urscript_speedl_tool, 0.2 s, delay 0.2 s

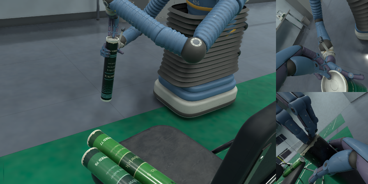R -87 582 1437, 38 -1 -92, -92 -4 -38, 62, tips 10 5 144, 22 83 141, 6 80 142, -10 86 138. L -104 504 1484, -5 100 -2, -4 -2 -100, 0, tips 15 -34 144, 23 -49 142, 6 -50 142, -10 -44 138. Camera 1080, 3 50 86, 100 -7 0

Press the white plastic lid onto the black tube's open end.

speedl(in_tool([0.000, 0.000, 0.000, 0.00, 0.00, 0.00]), a=5) # right
rq_move(153) # right
set_thumb([0.000, 0.000, 0.000]) # right
set_index([0.000, 0.000, 0.000]) # right
set_middle([0.000, 0.000, 0.000]) # right
set_ring([0.000, 0.000, 0.000]) # right
speedl(in_tool([0.000, -0.001, 0.002, 0.06, 0.00, 0.00]), a=5) # left
rq_move(255) # left
set_thumb([0.000, 0.000, 0.000]) # left
set_index([0.000, 0.000, 0.000]) # left
set_middle([0.000, 0.000, 0.000]) # left
set_ring([0.000, 0.000, 0.000]) # left
